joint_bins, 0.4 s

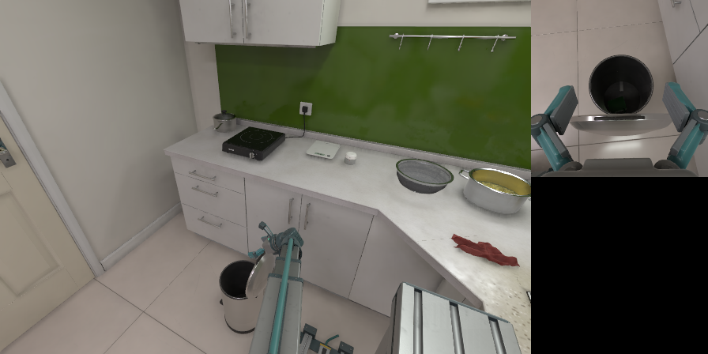R joints 73 72 78 76 53 -63 89, 397 -569 644, 76 -5 -65, -7 -100 0, 96. Torso joints 491. Base. Head -62 32. Camera -3 91 1503, 40 -75 -53, -88 -47 0

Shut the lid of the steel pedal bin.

131 116 131 131 133 133 115 255 128 128 128 128 128 128
